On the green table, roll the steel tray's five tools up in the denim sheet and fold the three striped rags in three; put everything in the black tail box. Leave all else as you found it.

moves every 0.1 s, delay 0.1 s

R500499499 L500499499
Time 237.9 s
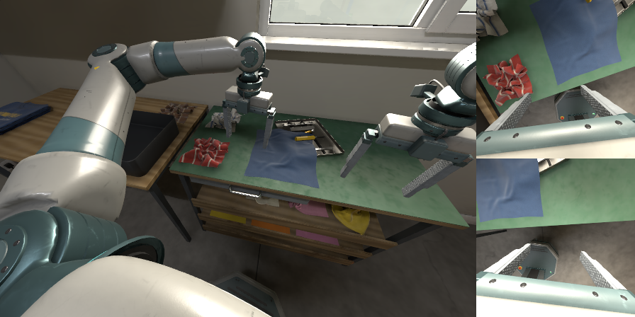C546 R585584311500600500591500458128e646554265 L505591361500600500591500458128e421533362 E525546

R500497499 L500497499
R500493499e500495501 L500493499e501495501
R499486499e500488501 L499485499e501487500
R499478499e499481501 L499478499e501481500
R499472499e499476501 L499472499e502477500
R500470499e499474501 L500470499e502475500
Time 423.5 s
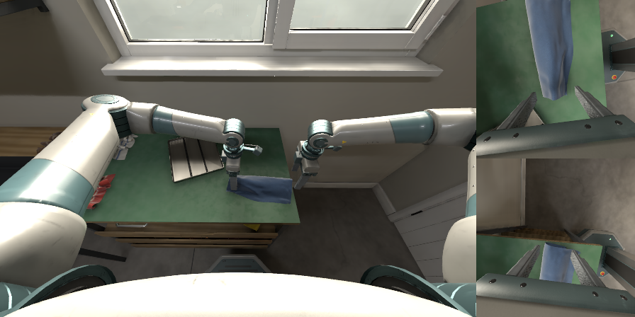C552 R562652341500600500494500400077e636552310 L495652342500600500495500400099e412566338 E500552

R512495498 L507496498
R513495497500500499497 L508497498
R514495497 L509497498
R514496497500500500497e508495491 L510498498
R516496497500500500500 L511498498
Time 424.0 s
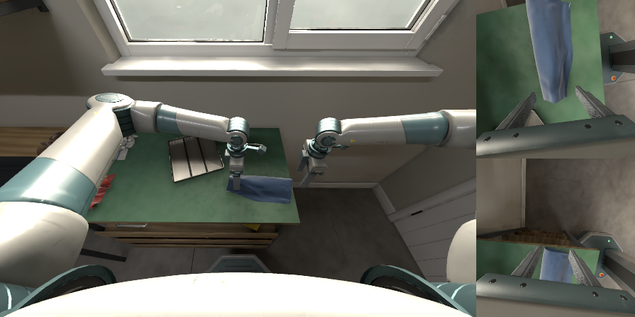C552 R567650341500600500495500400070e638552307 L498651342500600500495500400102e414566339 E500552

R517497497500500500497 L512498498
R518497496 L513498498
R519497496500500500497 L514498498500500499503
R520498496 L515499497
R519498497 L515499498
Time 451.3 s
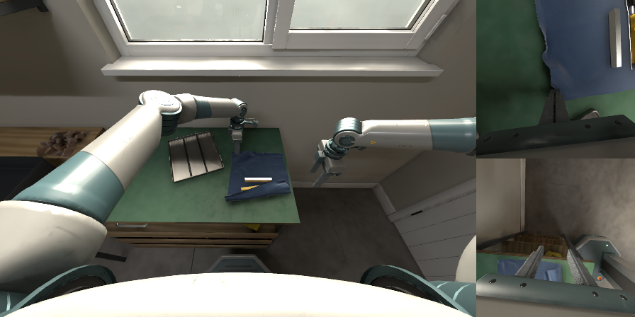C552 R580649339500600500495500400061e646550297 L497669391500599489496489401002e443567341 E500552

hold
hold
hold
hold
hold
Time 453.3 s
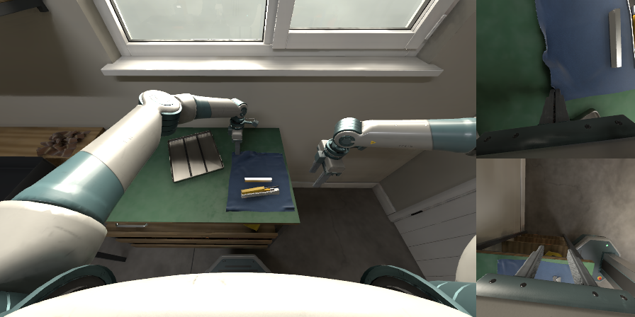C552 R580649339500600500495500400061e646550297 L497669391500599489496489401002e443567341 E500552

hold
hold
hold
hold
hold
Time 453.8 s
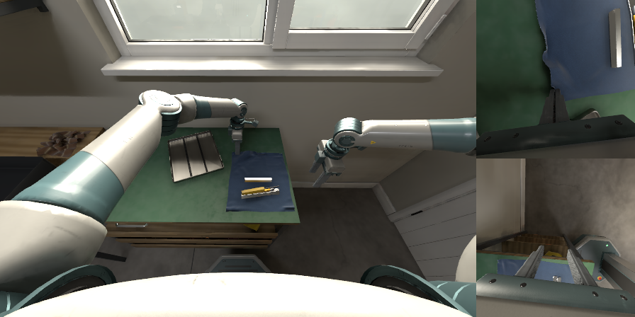C552 R580649339500600500495500400061e646550297 L497669391500599489496489401002e443567341 E500552

hold
hold
hold
hold
hold
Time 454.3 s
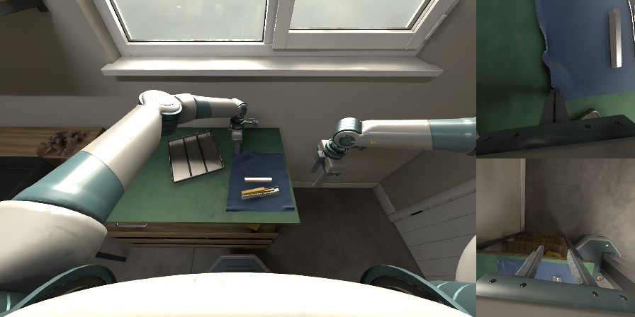C552 R580649339500600500495500400061e646550297 L497669391500599489496489401002e443567341 E500552

hold
hold
hold
hold
hold
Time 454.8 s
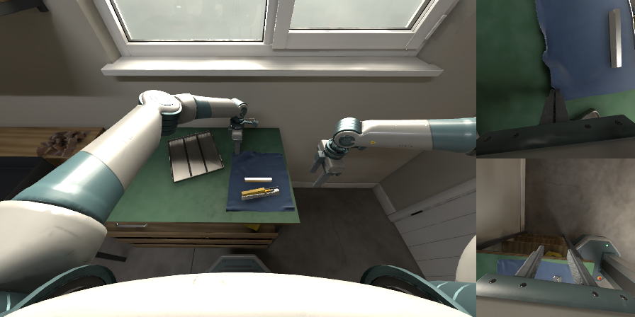C552 R580649339500600500495500400061e646550297 L497669391500599489496489401002e443567341 E500552

hold
hold
hold
hold
hold
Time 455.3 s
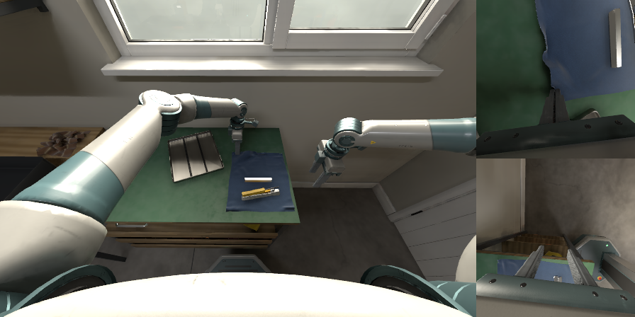C552 R580649339500600500495500400061e646550297 L497669391500599489496489401002e443567341 E500552

hold
hold
hold
hold
hold
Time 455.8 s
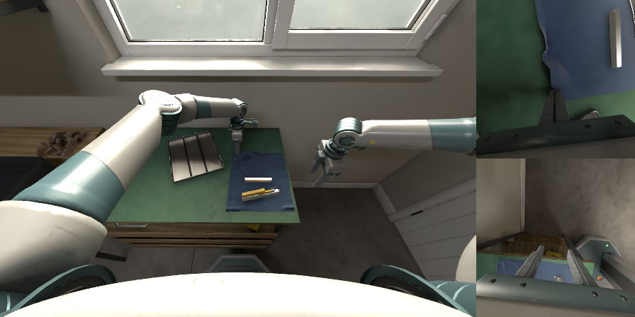C552 R580649339500600500495500400061e646550297 L497669391500599489496489401002e443567341 E500552

hold
hold
hold
hold
hold
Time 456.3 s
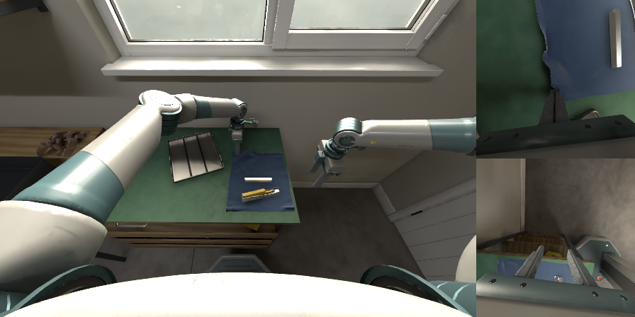C552 R580649339500600500495500400061e646550297 L497669391500599489496489401002e443567341 E500552

hold
hold
hold
hold
hold
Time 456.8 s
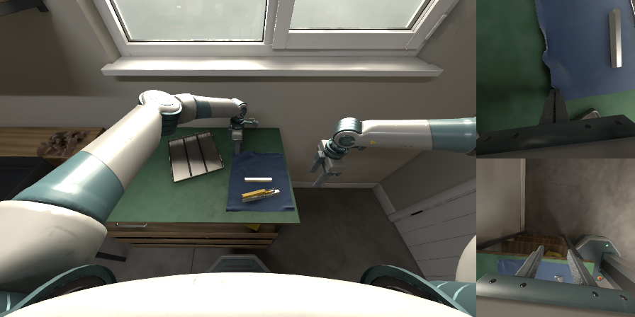C552 R580649339500600500495500400061e646550297 L497669391500599489496489401002e443567341 E500552

hold
hold
hold
hold
hold
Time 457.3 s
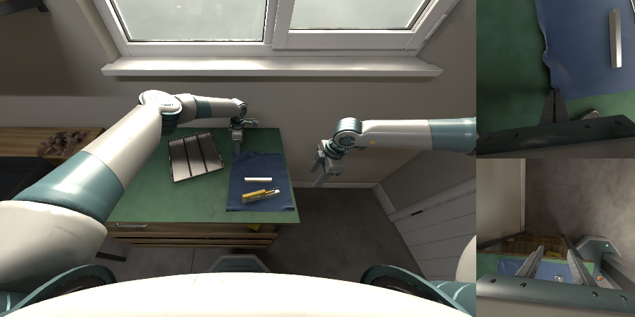C552 R580649339500600500495500400061e646550297 L497669391500599489496489401002e443567341 E500552

hold
hold
hold
hold
hold
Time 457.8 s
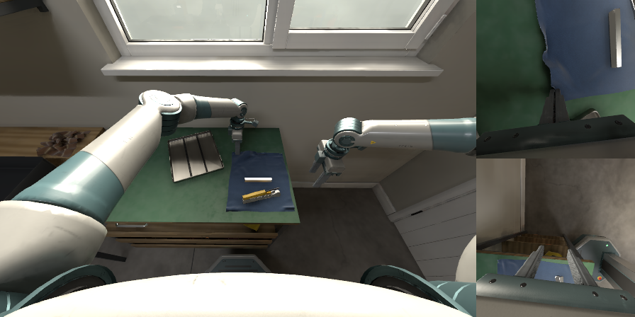C552 R580649339500600500495500400061e646550297 L497669391500599489496489401002e443567341 E500552

hold
hold
hold
hold
hold
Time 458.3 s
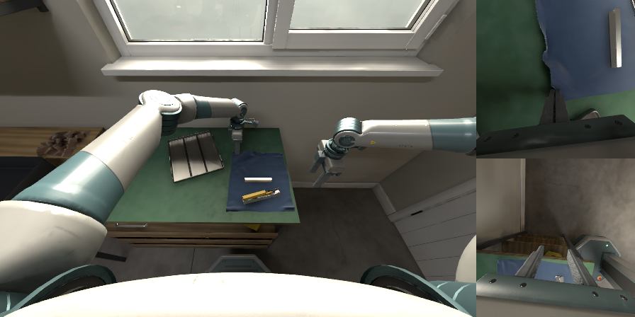C552 R580649339500600500495500400061e646550297 L497669391500599489496489401002e443567341 E500552

hold
hold
hold
hold
hold
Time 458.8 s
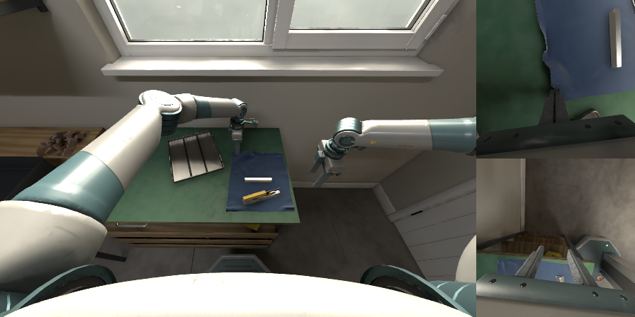C552 R580649339500600500495500400061e646550297 L497669391500599489496489401002e443567341 E500552

hold
hold
hold
hold
hold
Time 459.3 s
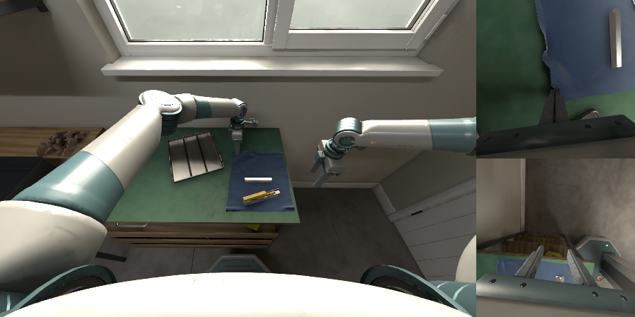C552 R580649339500600500495500400061e646550297 L497669391500599489496489401002e443567341 E500552

hold
R488499497500500500503 L499498499500500500512
R475499495500500500510 L499498499500500500533
R458499492500499499500
R446499490500498499500 L498498499
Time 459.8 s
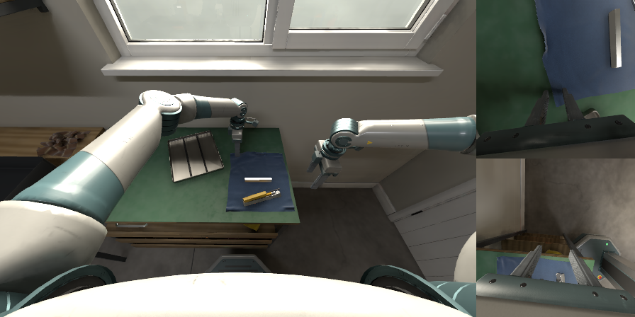C552 R575649338500600500494500400071e645550299 L497668391500599489496489401035e443567341 E500552

R437499488500495500500e461502545 L498495499
R434500487500491500504 L498492500
R434500486500488500500 L499487501
R434501485500486500500 L498484502
R435502484500486501500 L498480502
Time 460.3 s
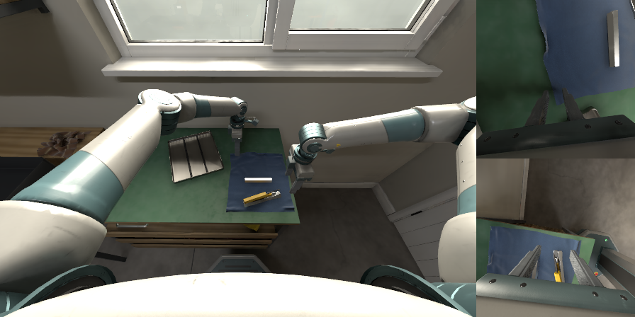C552 R551650334501600500505500400075e630552316 L497667392500599489496489401035e443566341 E500552

R437504484500486501500e444508538 L496477501501500500500
R443507484500488501500e449510532 L491473497505500500500
R451510485500489500500e452511527 L485470492508500500500
R462511486500492500500 L481471489509500500500e462465501
R471510489500494500500 L482475488507500499500e468471500
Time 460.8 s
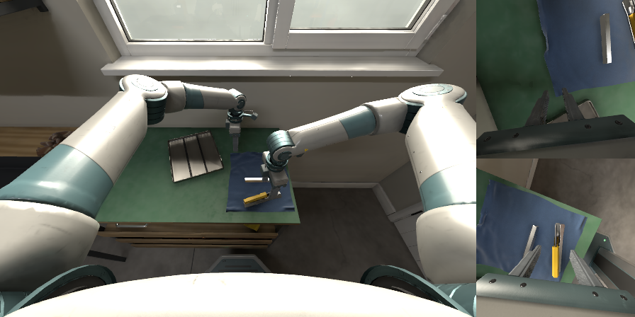C552 R528652328501600500523500403075e608556330 L494656391500600495497495400035e436557342 E500552

R483506493 L487484491e480482499
R491503496500498501500
R497501498 L498497497500500500500
hold
hold
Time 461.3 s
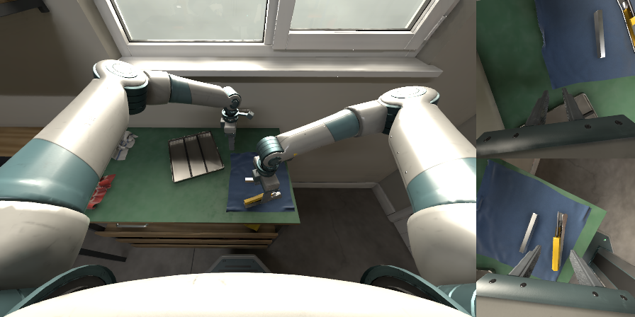C552 R522655326500600500527500404075e601559334 L490652389501600500496500400035e428549342 E500552

hold
hold
hold
hold
hold
hold
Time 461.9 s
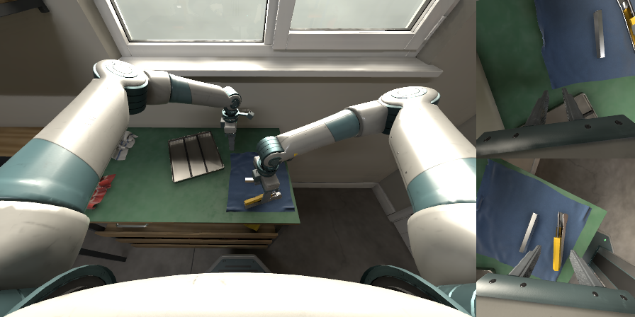C552 R522655326500600500527500404075e601559334 L490652389500600500496500400035e428549342 E500552

hold
hold
hold
hold
hold
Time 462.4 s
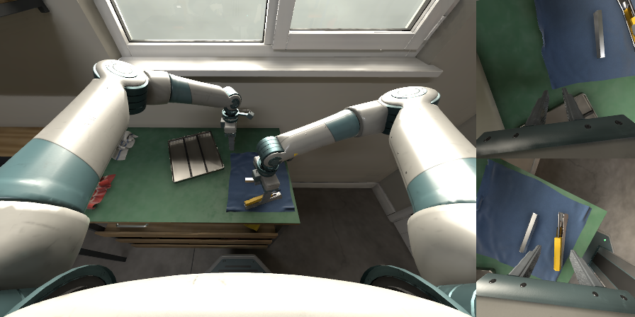C552 R522655326500600500527500404075e601559334 L490652389500600500496500400035e428549342 E500552

hold
hold
hold
hold
hold
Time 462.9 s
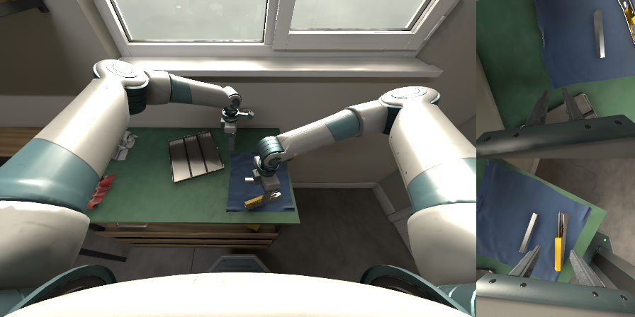C552 R522655326500600500527500404075e601559334 L490652389500600500496500400035e428549342 E500552

hold
hold
hold
hold
hold
hold
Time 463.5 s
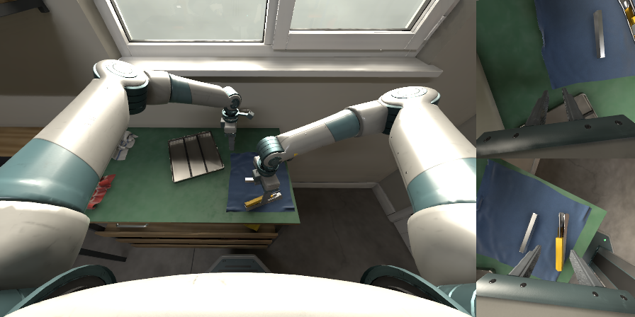C552 R522655326500600500527500404075e601559334 L490652389500600500496500400035e428549342 E500552

hold
hold
hold
hold
R505503493500495500497
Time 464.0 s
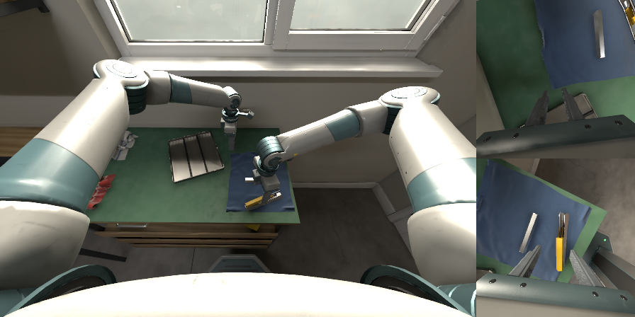C552 R522655326500600500527500404075e601559334 L490652389500600500496500400035e428549342 E500552

R509509488500490500500
R511518486500487500496
R509525489500488500494
R505529493500491500500
R502530496
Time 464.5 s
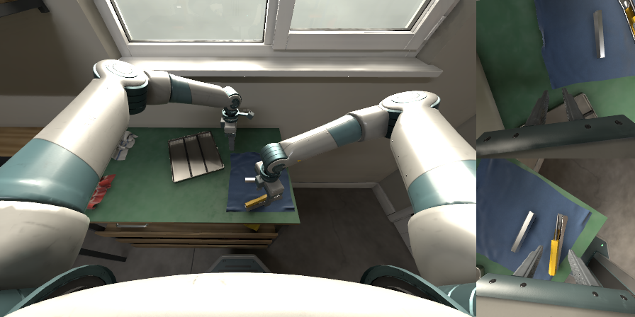C552 R525661322500600500539500408066e603564332 L490652389500600500496500400035e427549342 E500552

R500527499
R500522499 L499499499
R500513499
hold
hold
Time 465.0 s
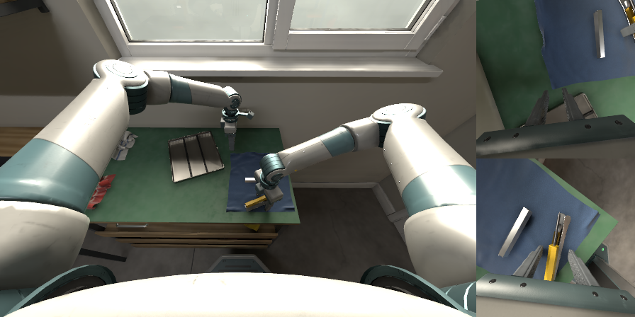C552 R526670322500600499542499409066e602569331 L490652389500600500496500400035e428549342 E500552

hold
hold
hold
R500500499500500500487
hold
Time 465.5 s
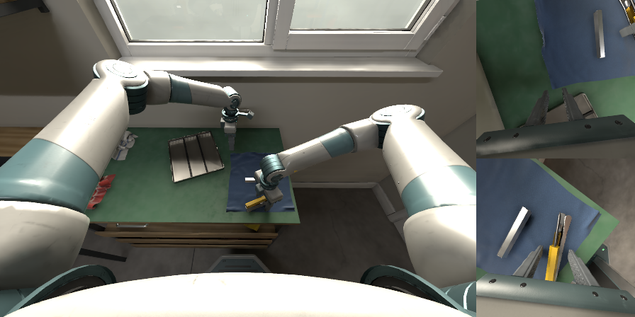C552 R526671322500600500542500409066e602570331 L490652389500600500496500400035e428549342 E500552

R499500499500500500489
hold
R499499500500500500489
hold
hold
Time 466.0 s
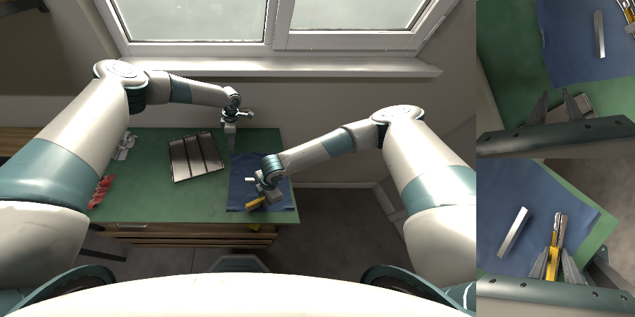C552 R525671322500600500542500409031e602570331 L490652389500600500496500400035e428549342 E500552

hold
R500499499500500500488
hold
hold
hold
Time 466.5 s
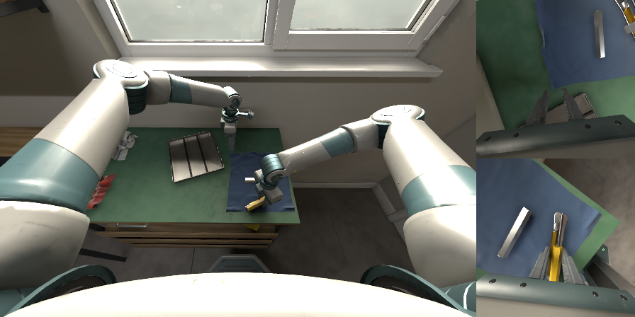C552 R525671322500600500542500409030e603570331 L490652389500600500496500400035e428549342 E500552

hold
hold
hold
hold
hold
hold
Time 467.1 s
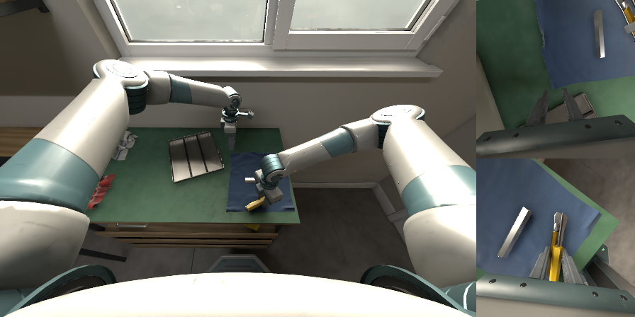C552 R526671322500600500542500409030e603570331 L490652389500600500496500400035e428549342 E500552

hold
hold
hold
hold
hold
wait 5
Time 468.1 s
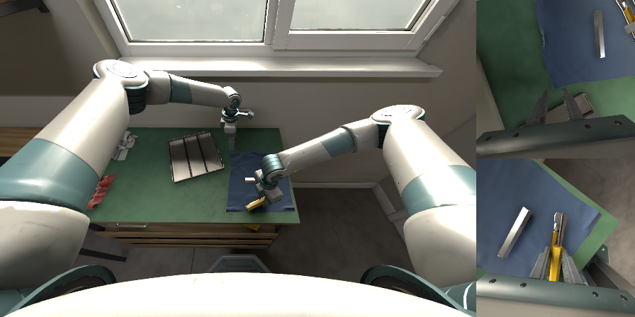C552 R526671322500600500542500409029e603570331 L490652389500600500496500400035e428549342 E500552

hold
hold
hold
hold
hold
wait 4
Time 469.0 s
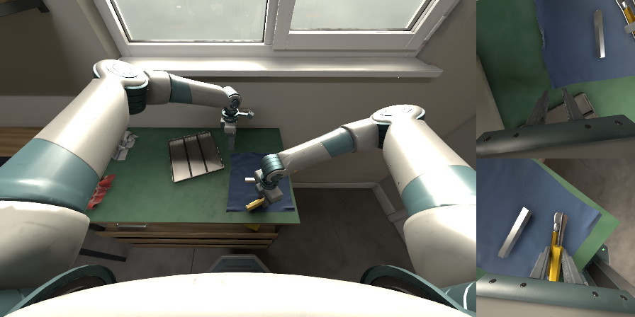C552 R525671322500600500542500409029e603570331 L490652389500600500496500400035e428549342 E500552

hold
hold
hold
hold
hold
hold
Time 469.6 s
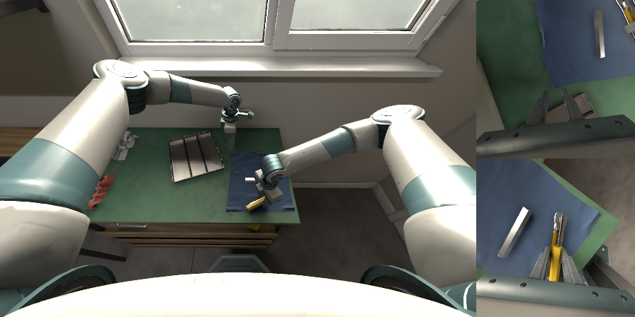C552 R526671322500600500542500409029e603570331 L490652389500600500496500400035e428549342 E500552

hold
hold
hold
hold
hold
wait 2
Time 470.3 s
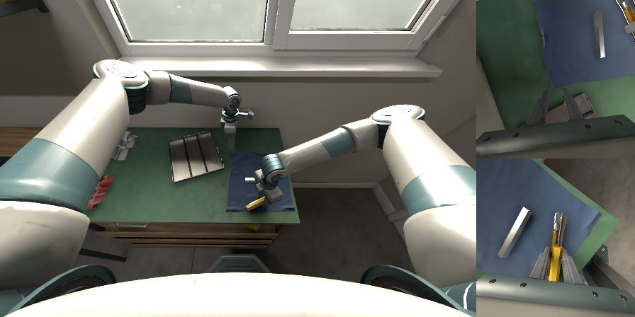C552 R525671322500600500542500409029e603570331 L490652389500600500496500400035e428549342 E500552

hold
hold
hold
hold
hold
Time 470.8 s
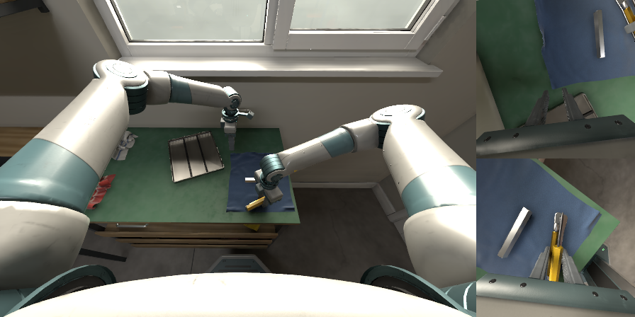C552 R526671322500600500542500409029e603570331 L490652389500600500496500400035e428549342 E500552

hold
hold
hold
hold
hold
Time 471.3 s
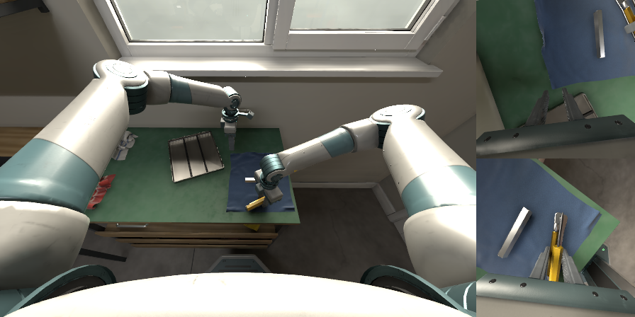C552 R526671322500600500542500409029e603570331 L490652389500600500496500400035e428549342 E500552

hold
hold
hold
hold
hold
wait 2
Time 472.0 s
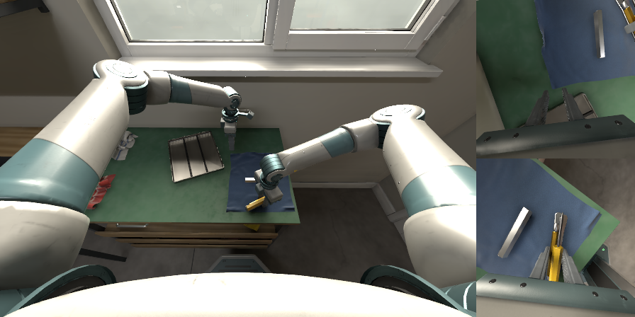C552 R525671322500600500542500409029e603570331 L490652389500600500496500400035e428549342 E500552

hold
hold
hold
hold
hold
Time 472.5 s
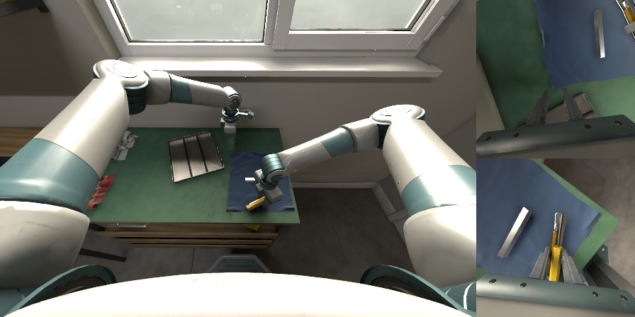C552 R525671322500600500542500409029e603570331 L490652389500600500496500400035e428549342 E500552

hold
hold
hold
hold
hold
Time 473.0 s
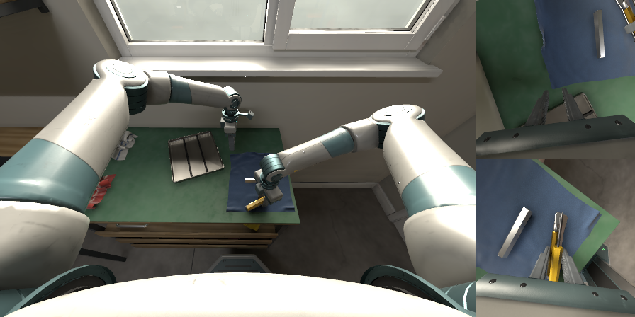C552 R525671322500600500542500409029e603570331 L490652389500600500496500400035e428549342 E500552

hold
hold
hold
hold
hold
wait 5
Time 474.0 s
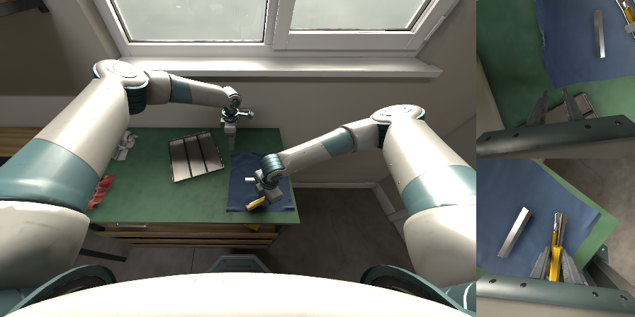C552 R526671322500600500542500409029e603570331 L490652389500600500496500400035e428549342 E500552

hold
hold
hold
hold
hold
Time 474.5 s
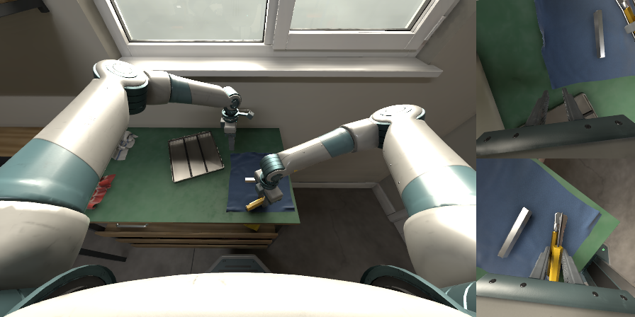C552 R525671322500600500542500409029e603570331 L490652389500600500496500400035e428549342 E500552

hold
hold
hold
hold
hold
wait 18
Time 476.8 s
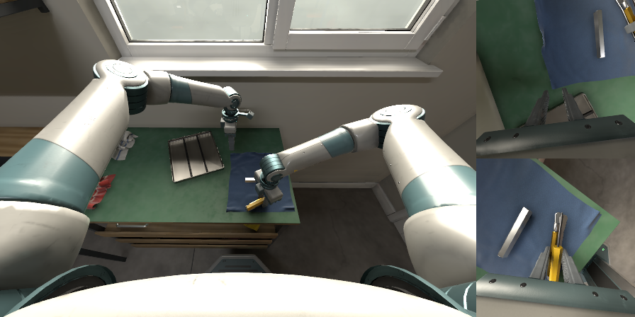C552 R525671322500600500542500409029e603570331 L490652389500600500496500400035e428549342 E500552

hold
R500497499
R500494499
R499489500501501500500
R499484501501503500500e499487503
R499482503501505500500e500485503
R499483506500506499500e501489502
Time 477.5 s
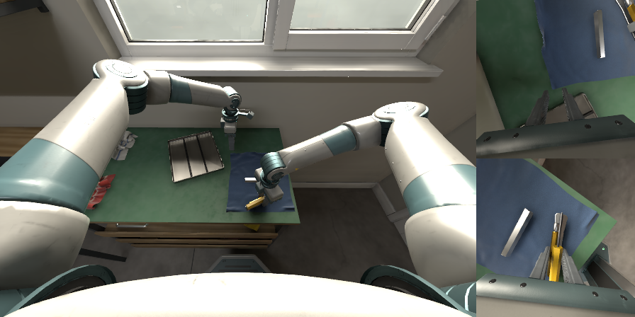C552 R525667322500600500540500408029e603568332 L490652389500600500496500400035e427549342 E500552

R498484507500507499500e502492501
R498487508500507500500e501491501
R498489507500506500500e500493501
R499492506
R499494504500502500500
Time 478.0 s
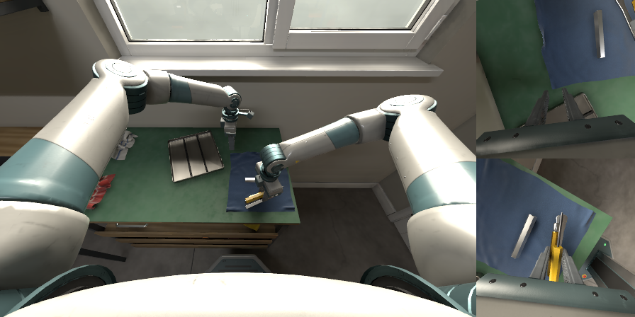C552 R525662325500600500532500405029e603563332 L490651389500600500496500400035e427548342 E500552

hold
hold
hold
hold
hold
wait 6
